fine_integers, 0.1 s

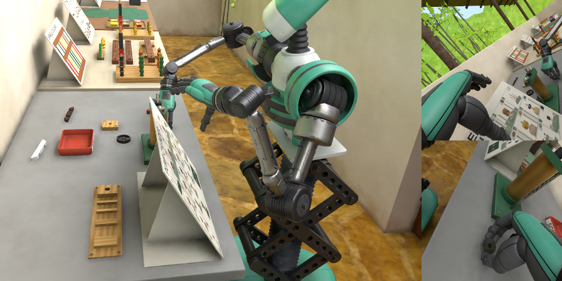R 417 -281 836, -1 1 -100, 26 97 1, 25, tips 15 25 124, 24 65 126, 6 65 125, -10 40 63, -21 39 56. L 410 206 1118, 31 -52 -80, -41 69 -60, 96, tips 15 12 123, 21 -106 124, 4 -106 125, -13 -107 122, -28 -104 102. Base. Camera 578 1174 1536, -20 -86 -46, -98 19 7
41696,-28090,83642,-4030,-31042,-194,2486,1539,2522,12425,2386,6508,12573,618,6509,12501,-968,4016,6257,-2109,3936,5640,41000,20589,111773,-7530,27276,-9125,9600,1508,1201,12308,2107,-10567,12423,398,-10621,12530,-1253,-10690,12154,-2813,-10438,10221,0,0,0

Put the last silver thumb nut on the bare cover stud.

41713,-28094,84707,-4030,-31042,-193,971,1628,3581,12139,2285,5811,12360,618,5909,12301,-970,4020,6024,-2024,4037,5503,40990,20587,111778,-7530,27275,-9126,9600,1507,1198,12309,2112,-10566,12424,398,-10619,12530,-1256,-10691,12154,-2815,-10437,10222,0,-2,0
